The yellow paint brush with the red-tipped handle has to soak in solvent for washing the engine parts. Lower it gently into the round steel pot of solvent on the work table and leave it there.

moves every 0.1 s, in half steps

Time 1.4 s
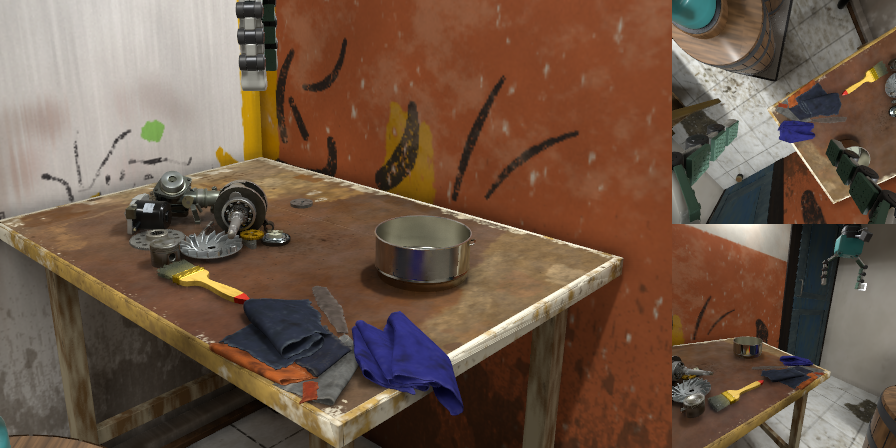C520 R479533448500600500501500600116

R498498500500500500460
R492506514500502500460
R483518538500506500460
R475530562500510500500
R470538577500512500460
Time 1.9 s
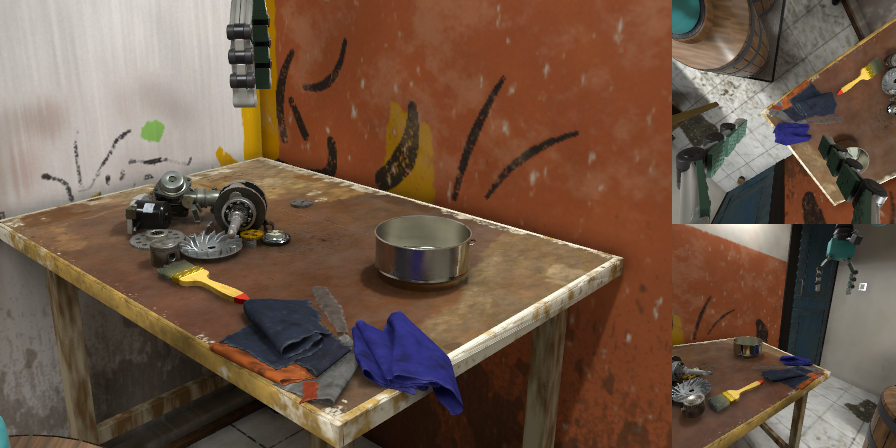C520 R475538457500600500506500600093

R467544585500516500460
R463546588502518502460
R463550588502520502470
R465552586502520500500
R467554583502522500500
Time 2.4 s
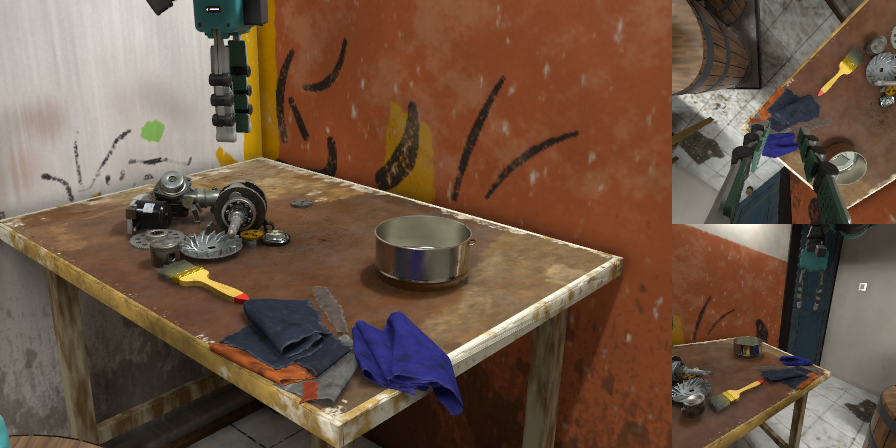C520 R466552481501600500524500597041

R466556582502522502500
R468558579500522502500
R468560579500524502500
R470564577502524500500
R471568573502524500500
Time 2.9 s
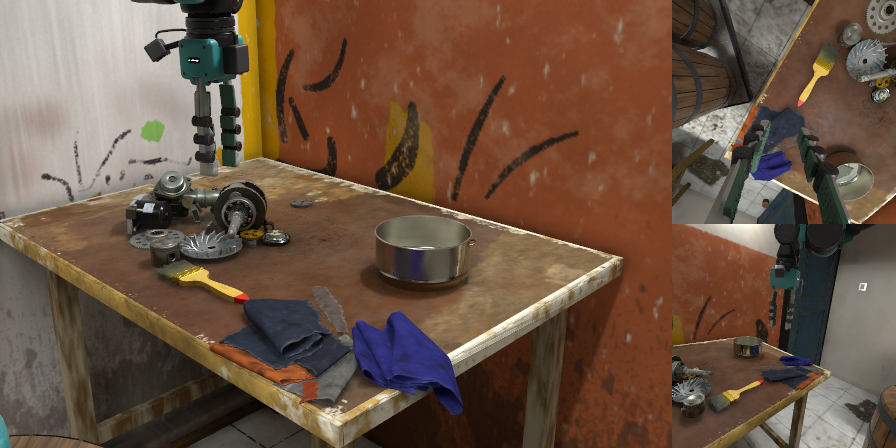C520 R458568501500600499542500591041

R470570569502522500500
R472574566502522502500
R475578562502522502500
R476582557500520500500
R479584549500518500500
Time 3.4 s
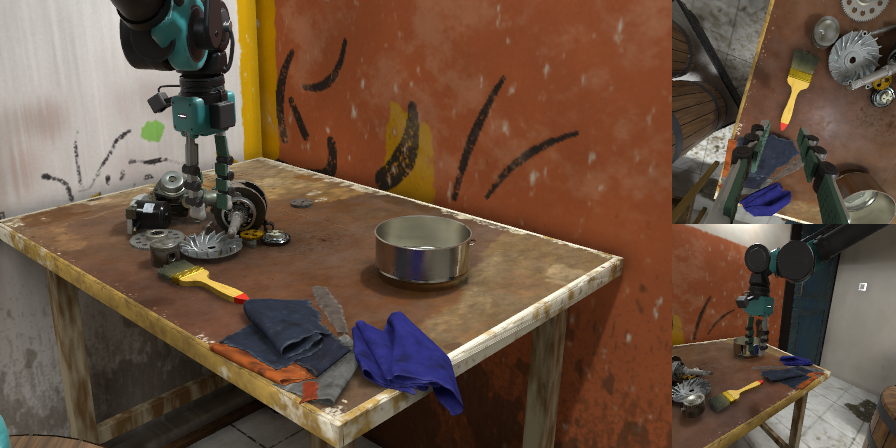C520 R450592520500600499561500579041

R483586542502516500500
R487578531502510500500
R490564520500506502500
R494540509
hold
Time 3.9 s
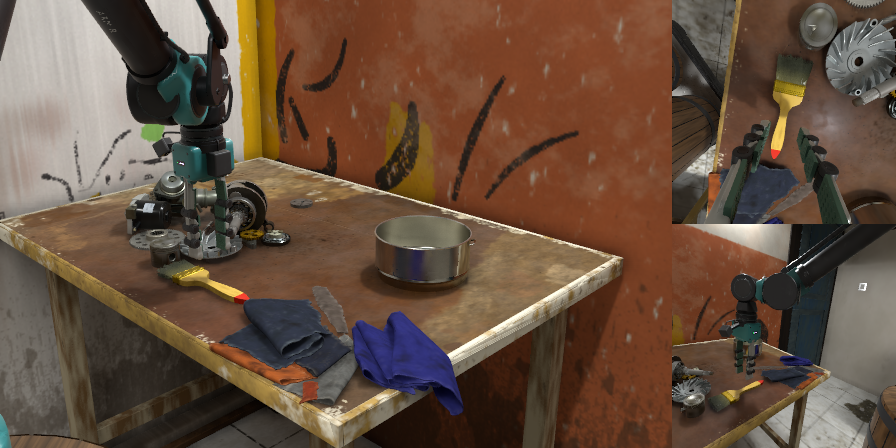C520 R448609526500600500567501574041

hold
R500496498
hold
hold
R500494498
hold
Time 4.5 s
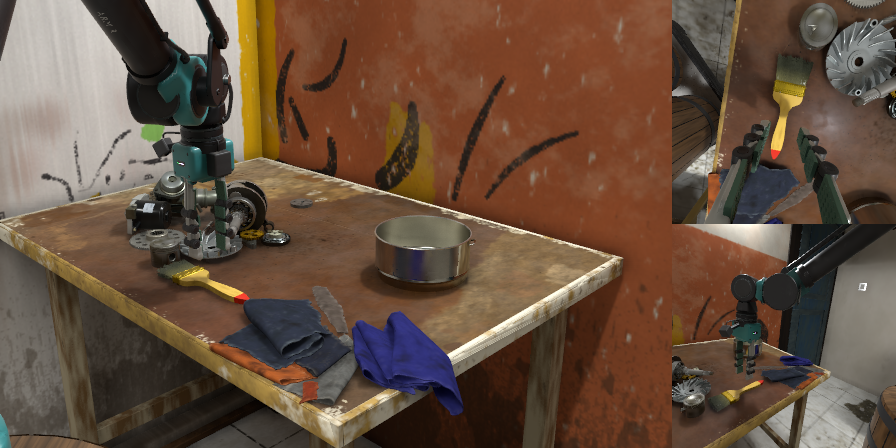C520 R448609526500600500567500574041

hold
R499502496
R497520496
R497540496
R497550496
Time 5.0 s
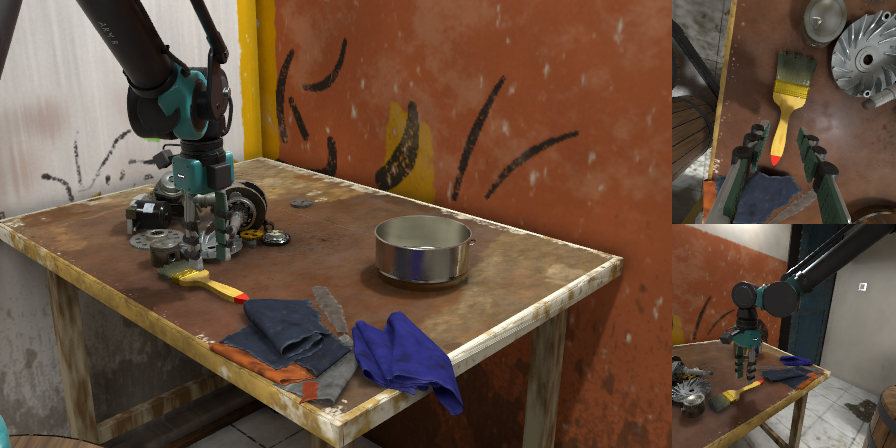C520 R448615526500600500567500574041

R497550496502500498500
R498540498
R500528498
R500512498
hold
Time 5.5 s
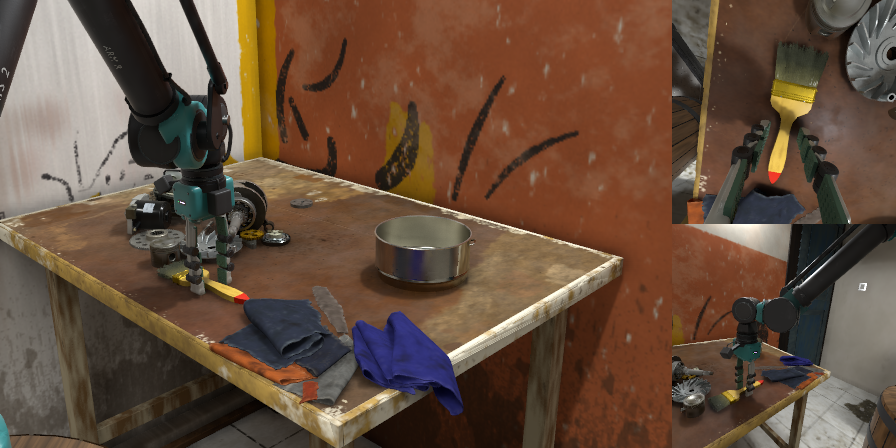C520 R448624526501600501567499574041

hold
R500498500500500500460
hold
hold
hold
hold
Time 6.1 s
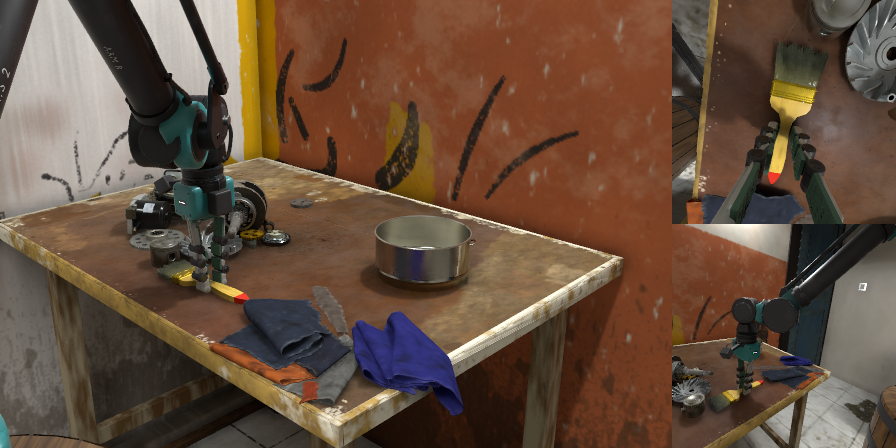C520 R448624526500600500567499574019

hold
hold
hold
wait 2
R502476498
R506454499
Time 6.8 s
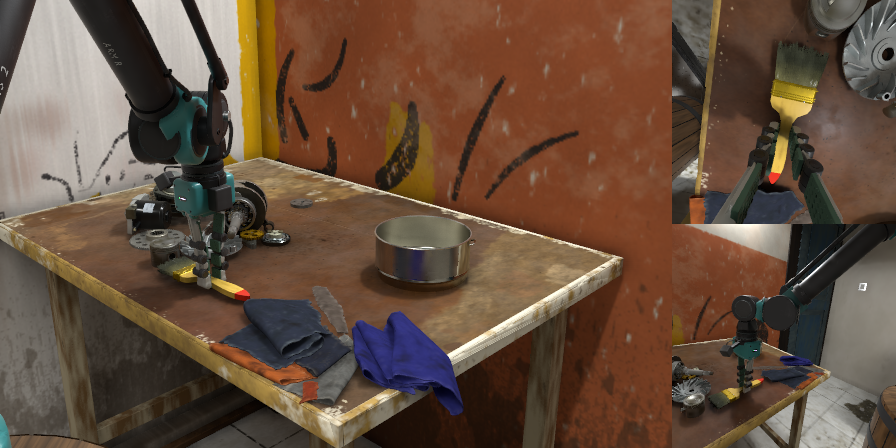C520 R448621526501600500567499574016

R516434499
R531422500
R549420503
R564424504
R578432504497500496500
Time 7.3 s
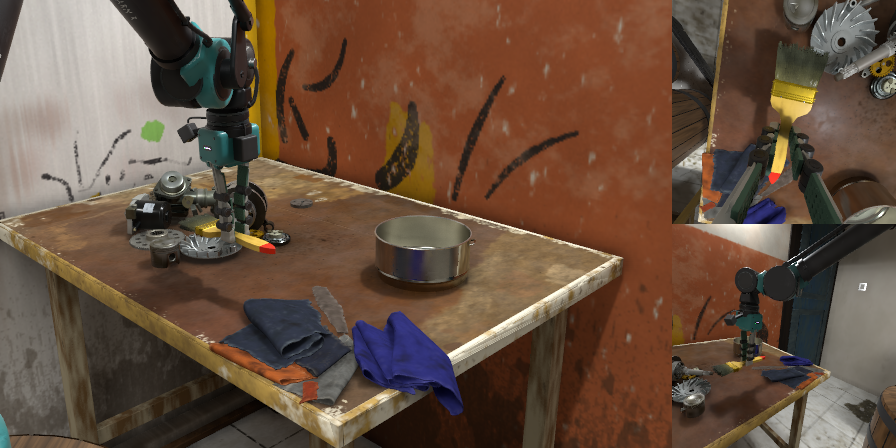C520 R458603527500600500567500574016

R586442504495500493500
R593452507492500489500
R595458507492500487500
R599464506489498486500
R600468504489498486500
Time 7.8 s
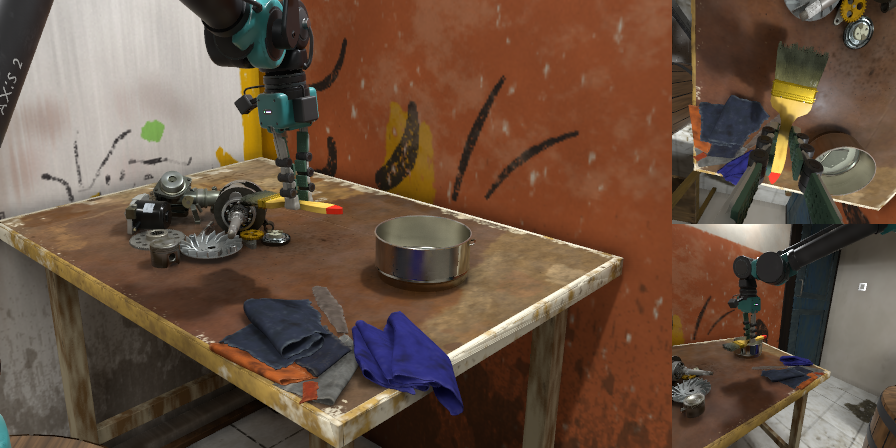C520 R483591529509599492567500575016

R601472506489500484500
R601476506487500484500
R601480508487500484500
R603484507487500482500
R603486505487500482500
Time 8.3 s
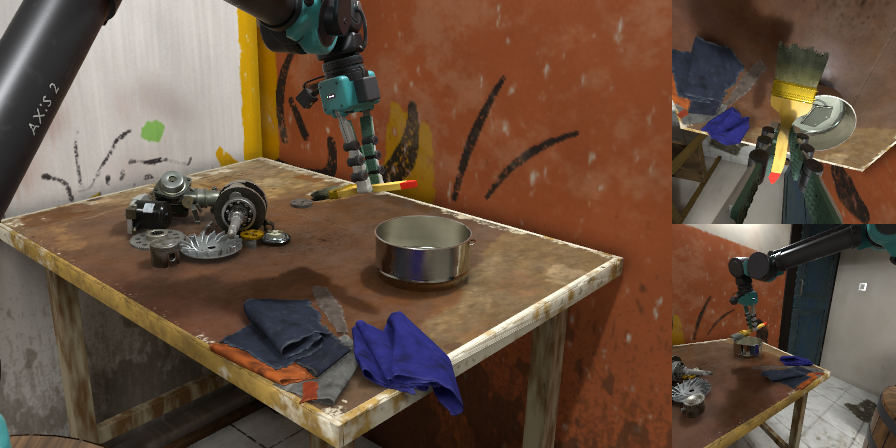C520 R514585531523595479567500575016

R603490505487500482500
R601496506487498484500
R593500507489498484500
R578506504491500485500
R558508504492500489500
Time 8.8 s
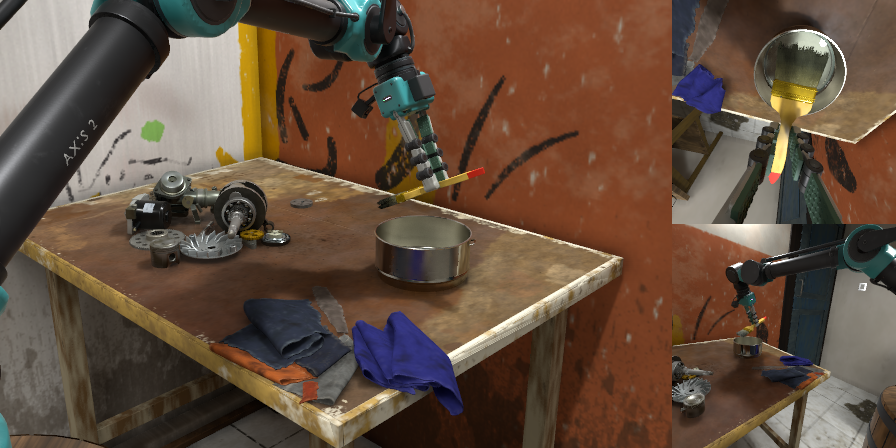C520 R536585533534589470567500575016

R533504500
hold
R498498498
hold
hold
hold
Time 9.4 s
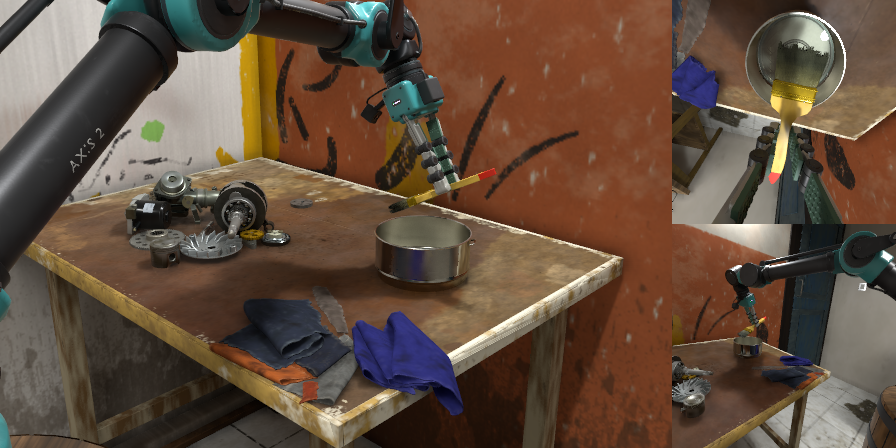C520 R541586533536588468566500575016

hold
R498494500
hold
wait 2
R497514496
R497532496
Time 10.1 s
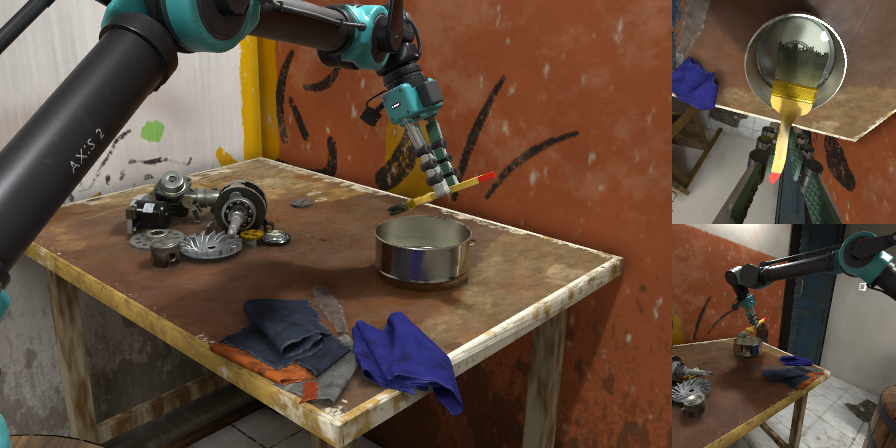C520 R541589533536588468566500575016

R496542499
R494546501
R494548501
R496546501
R496540501
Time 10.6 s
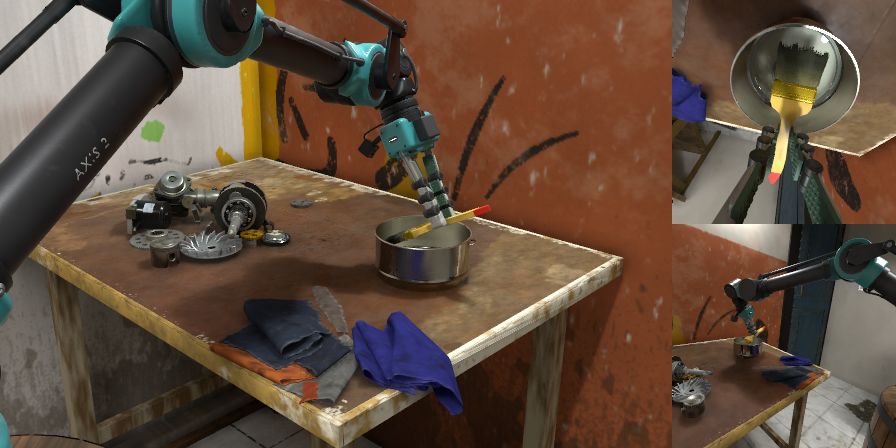C520 R540602534536588468566500575016

R496534501
R496528501
R496522501
R496516501
R498510498
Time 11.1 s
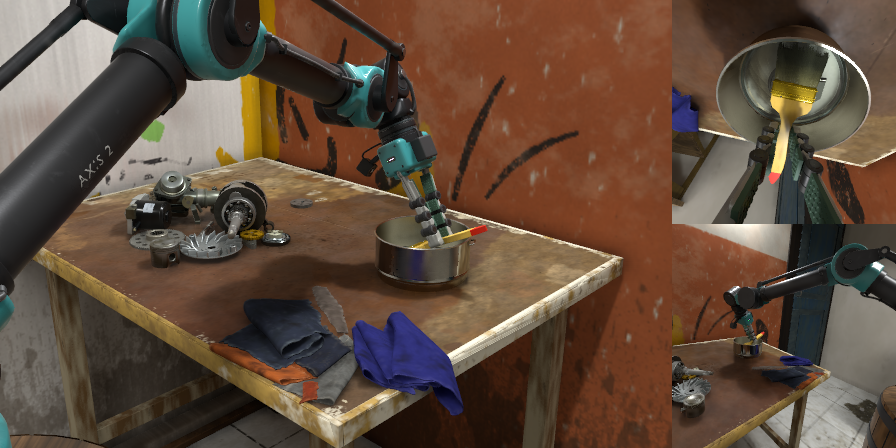C520 R539610534536588468566500575016

hold
R500498498
hold
hold
R498496498500500498526
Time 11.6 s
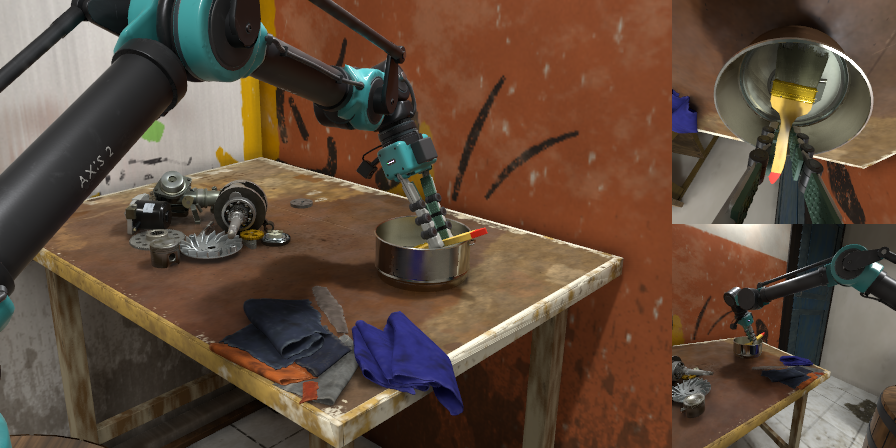C520 R539610534536588468566500575016

hold
hold
hold
hold
hold
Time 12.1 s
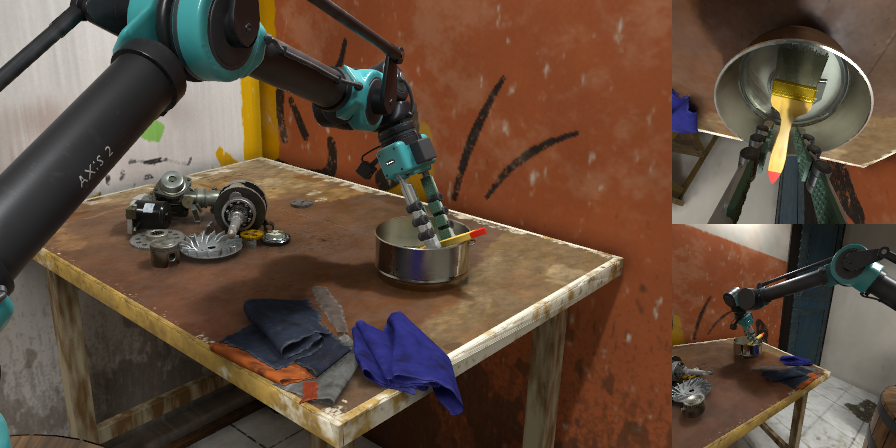C520 R539610534537587468566500575030

hold
hold
R498492500
R492476503
R485454509502500500540
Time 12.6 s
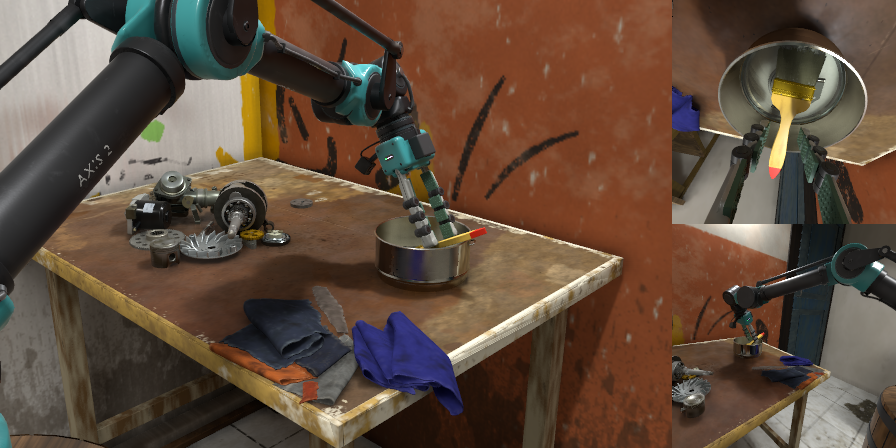C520 R539608535537587468566500575042

R482432513502500500540
R482414513500500500540
R485404509500500500540
R489402506500500500540
R492414503500500500540
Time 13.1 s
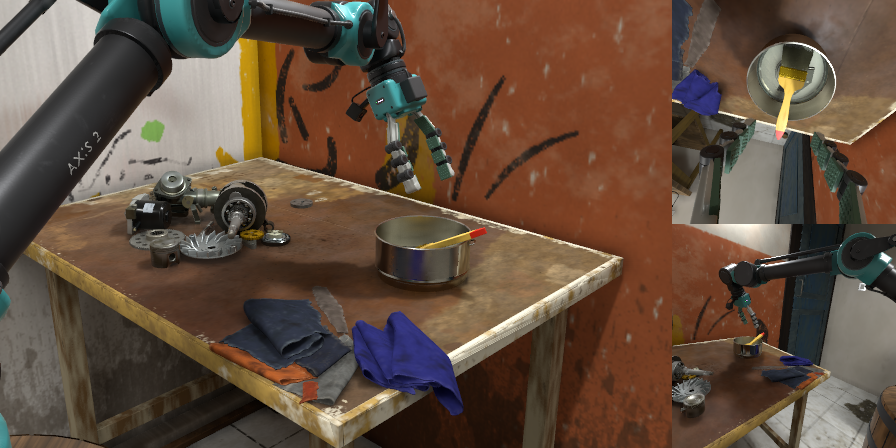C520 R535584538536588468567500575087

R496432501500500498536
R500460498
hold
hold
hold
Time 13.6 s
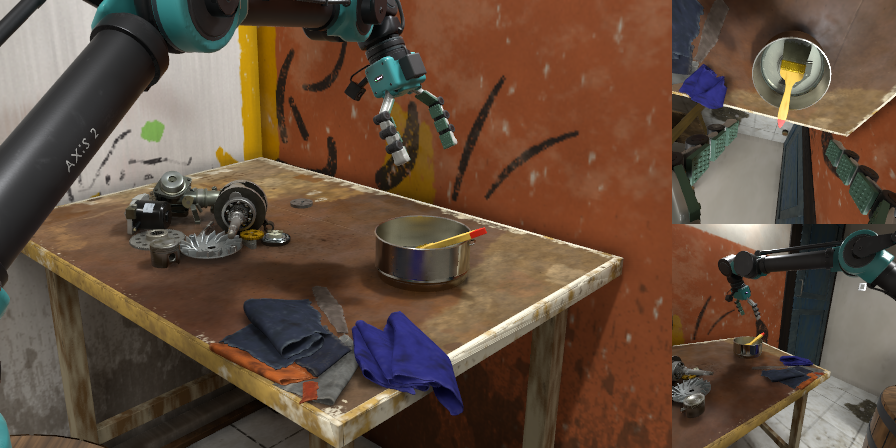C520 R534578538537587468567499575116

hold
hold
hold
hold
R499496496
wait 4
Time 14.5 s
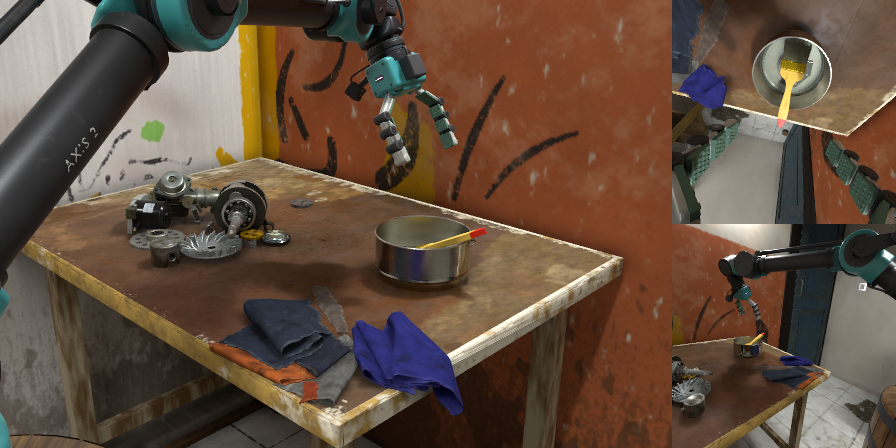C520 R535578538537587468567499575116

hold
hold
hold
hold
hold
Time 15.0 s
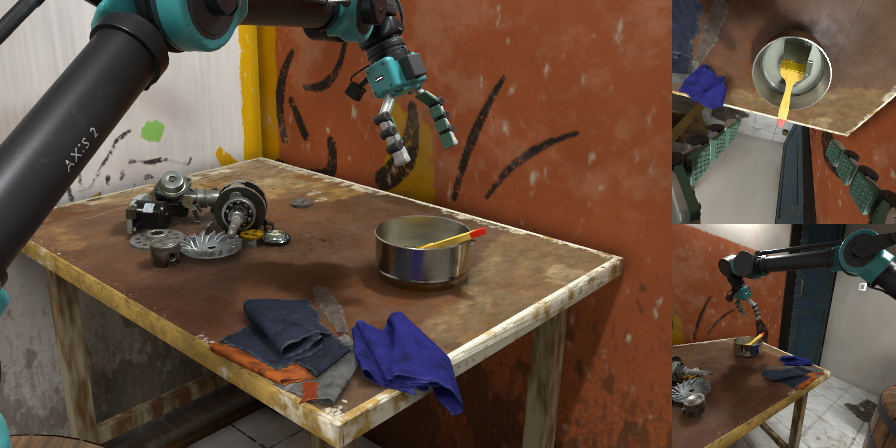C520 R535578538537587468567499575116

done
